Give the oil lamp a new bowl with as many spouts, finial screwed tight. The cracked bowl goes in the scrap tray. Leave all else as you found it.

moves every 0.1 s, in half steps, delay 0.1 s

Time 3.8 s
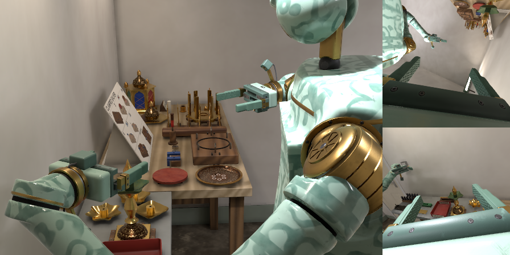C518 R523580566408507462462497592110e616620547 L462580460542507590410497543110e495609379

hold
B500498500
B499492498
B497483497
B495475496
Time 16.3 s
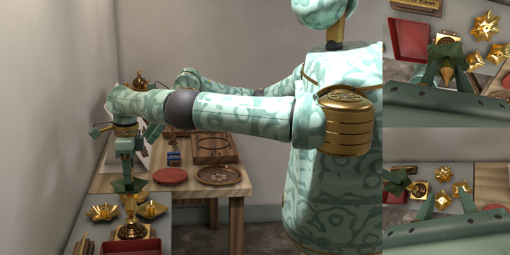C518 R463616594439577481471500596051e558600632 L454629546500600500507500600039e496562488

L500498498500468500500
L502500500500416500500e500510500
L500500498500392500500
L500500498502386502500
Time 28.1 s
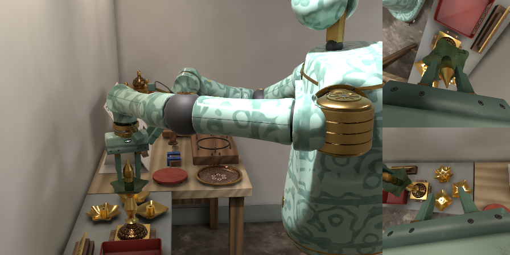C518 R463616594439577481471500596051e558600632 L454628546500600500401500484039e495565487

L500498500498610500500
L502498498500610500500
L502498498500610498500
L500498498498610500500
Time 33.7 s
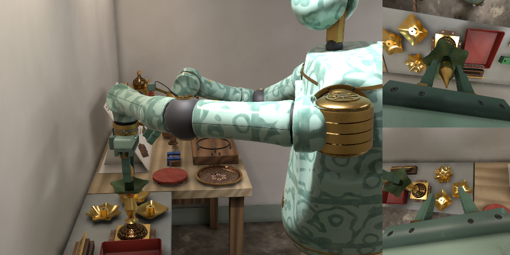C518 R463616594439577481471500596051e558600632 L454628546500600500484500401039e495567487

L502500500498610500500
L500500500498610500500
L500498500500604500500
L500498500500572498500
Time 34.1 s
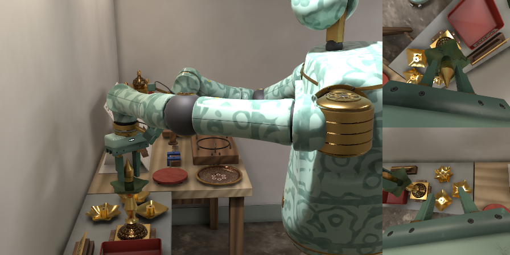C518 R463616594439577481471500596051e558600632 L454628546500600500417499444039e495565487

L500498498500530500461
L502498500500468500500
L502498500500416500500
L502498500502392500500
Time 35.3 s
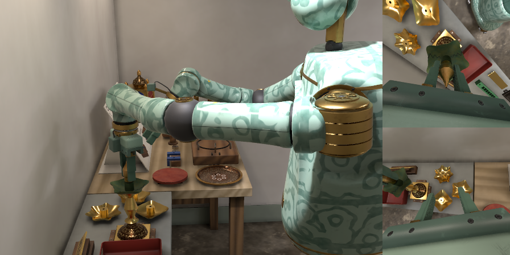C518 R463616594439577481471500596051e558600632 L454627546500600500561500421029e496568487

L502498500502388502500
L502498500502388502500
L502498500502388502500
L502498500502386500500
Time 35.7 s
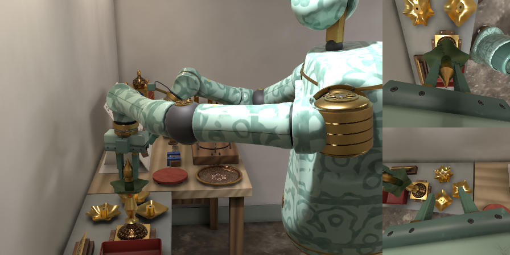C518 R463616594439577481471500596051e558600632 L454627546500600500600500492029e496569487

L502498500502386500500
L502498498502388500500
L502498498502396500500
L502498500500434500500
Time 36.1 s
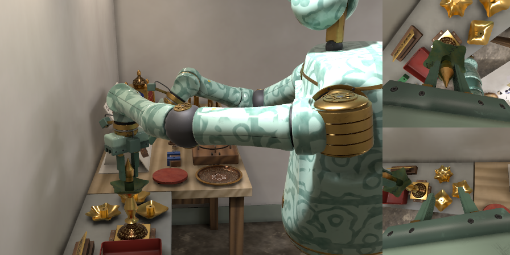C518 R463616594439577481471500596051e558600632 L454627546500600500573500568029e496571486

L502496500500476500500
L502492500
L502490500
L502486500
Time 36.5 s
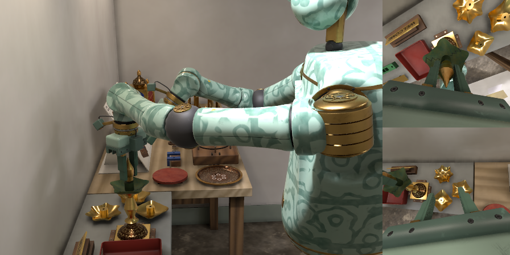C518 R463616594439577481471500596051e558600632 L454627546500600500558500581029e496571487

L500484498
L500488498
hold
hold
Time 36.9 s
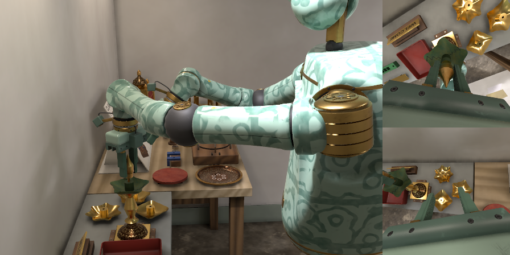C518 R463616594439577481471500596051e558600632 L454625546500600500559500581029e496570486

L502486500
R503500496 L501472496
R500500486 L493452483503506507500
R495500471500500500497 L483440467504514513500
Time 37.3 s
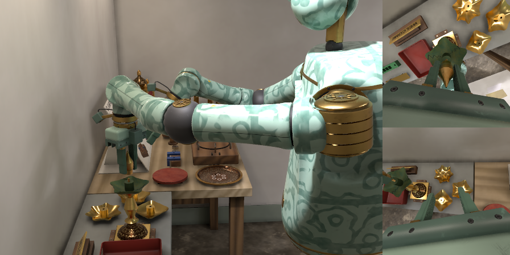C518 R463616593439577481471500596051e558600632 L454621545499600500559500581029e495569486

R487500443e470494487 L473438451505518517500
R481502418e454482482 L469440442507522521500e476488413
R478504399e443480475 L468442438506524525500
R479504393500500500496e436476467 L468444436506524525500
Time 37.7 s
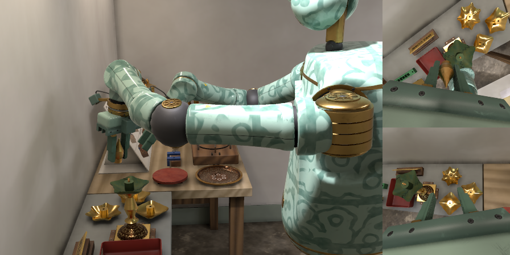C518 R460617580439577481471500596048e552598629 L448608535484599506570507572029e490564470

R477504391e433468461 L466442438504524527500
R477504393500500502500e432462457 L466440438504524527500
R480504398e436460455 L468440438502524527500
R482506410e443460454 L468440438501522529500
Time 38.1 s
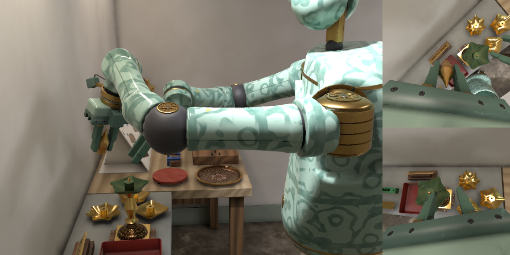C518 R455618556439577482471500596044e538592621 L441596521467593513579520558029e488561452

R487510441500500500500e463474468 L469442442500520526500
R497516471e484492483 L474448447498518524500
R502512490e497500495 L482460463499514518500
L487474478500508512500
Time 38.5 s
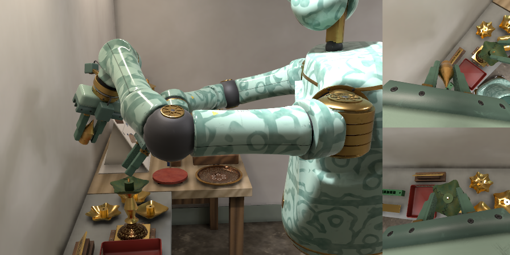C518 R453621545439577482471500596044e529587613 L434585509452586519581535547029e490558437

L494488489
L499496496500500502500
L502498500
hold
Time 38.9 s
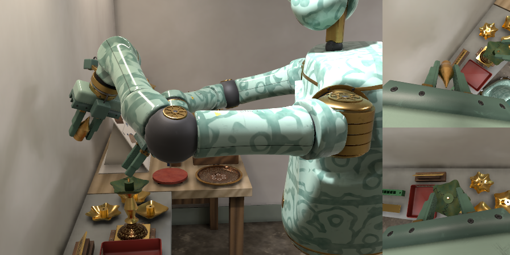C518 R453621545439577482471500596044e529586613 L433583507449584520581538545029e490558434

hold
hold
R500510500500500500496
R502524500500500500495e502504500
R502534498
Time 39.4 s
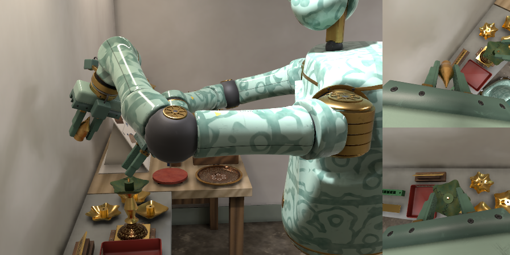C518 R453622545439577481471500596044e529587613 L433583507449584520581538545029e490558434

R502538500
R502536500
R502526500
R502512498
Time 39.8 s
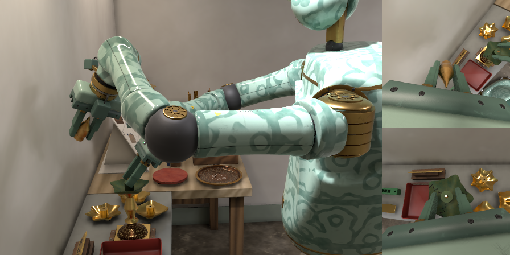C518 R453630545439577481471500596039e531590613 L433583507449584520581538545029e490558434

hold
hold
R500498500500500500461
hold
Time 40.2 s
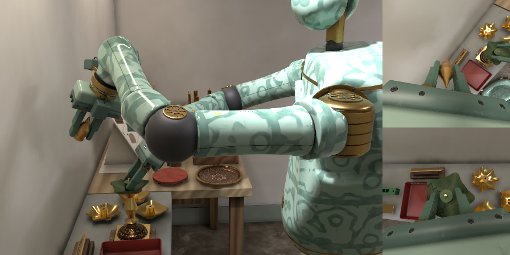C518 R453632545439577481471500596039e531591613 L433583507449584520581538545029e490558434

hold
R502498500
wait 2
R502492500
R502484500
R500470500
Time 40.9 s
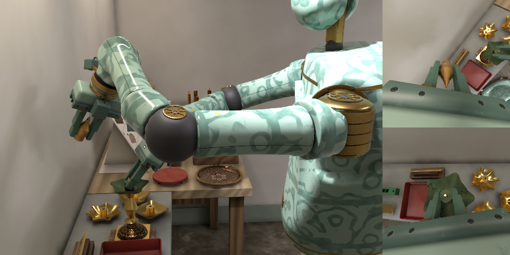C518 R453632545439577481471500596025e531591613 L433583507449584520581538545029e490558434

R500460500
R502450500
R503448494
R503460466500494500500
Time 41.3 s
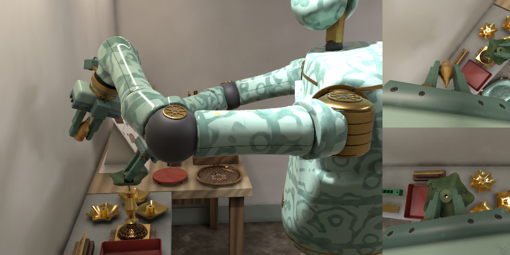C518 R453624545439577482471500596025e530587613 L433583507449584520581538545029e490558434

R506478436500488500500e473476469
R507510418500486500500e471488457
R508540414500486502500e476512449
R511566421500486502500e486534447
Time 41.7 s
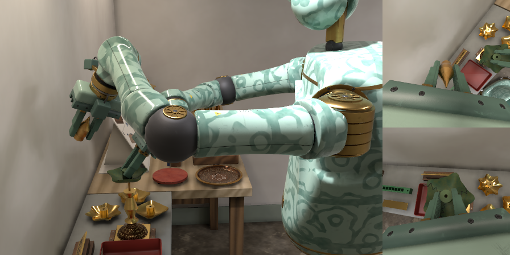C518 R454620534441578478464500593025e525583608 L433583507449584520581538545029e490558434

R510580429500488502500e490532450
R511584435500488500500e494534450
R510588437500488500500e498544447
R509582445500490502500
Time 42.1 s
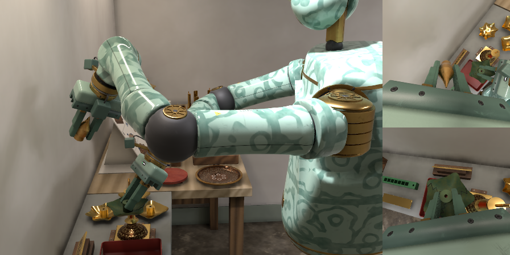C518 R455637518443578472456500590025e522589596 L433583507449584520581538545029e490558434

R509576455500492502500
R506554475
R504536490
R502516500
